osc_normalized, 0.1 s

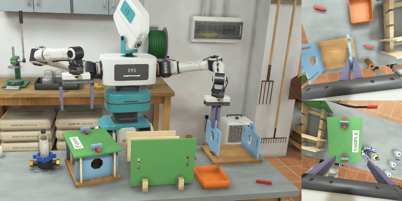R 419 -335 1111, 0 0 -100, 0 -100 0, 128. L 480 383 984, -1 -1 -100, -13 -99 1, 9. Base. Camera 1951 -442 1592, -92 29 -28, 29 96 4

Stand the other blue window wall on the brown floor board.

[0.000, 0.000, 0.000, 0.000, 0.000, 0.000, -1.00, 0.000, 0.000, 0.000, 0.000, 0.000, 0.000, 1.00, 0.000, 0.000, 0.000]
